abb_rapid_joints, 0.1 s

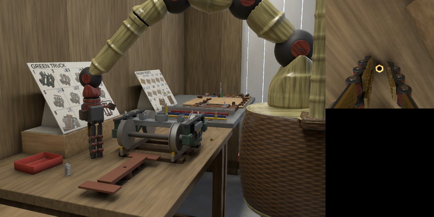R joints -13 45 28 63 0 44 -47, 721 154 22, 0 0 -100, 86 -50 0, 24. Torso joints 259. Base. Camera 62 1103 364, 37 -92 -16, -93 -37 -1
MoveAbsJ [-12.5,45.3,27.7,63.0,-0.1,43.8,-47.3], vmax, fine, tool0;
g_MoveTo 23.8;
Set_torso [258.9];
Set_base [0.0,0.0,0.0];

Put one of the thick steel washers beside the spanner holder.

MoveAbsJ [-12.5,43.9,27.6,63.7,-0.1,44.6,-47.2], vmax, fine, tool0;
Set_base [0.0,-0.1,0.0];
